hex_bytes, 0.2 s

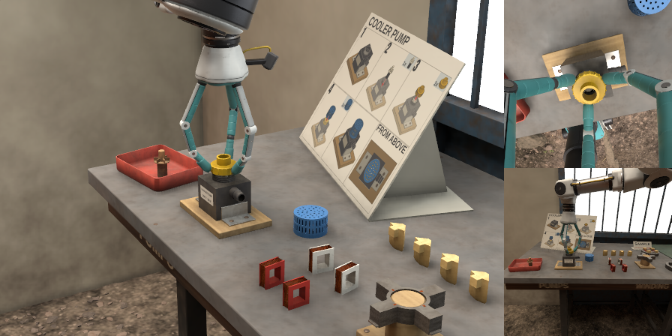R -48 512 1302, 0 100 0, -26 0 -97, 40, tips 0 -25 198, 24 14 199, -23 14 199. Camera 609, 0 37 93, 100 0 0

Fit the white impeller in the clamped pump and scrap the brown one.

7FF7F583A800800800DBB800800800800800800800800800
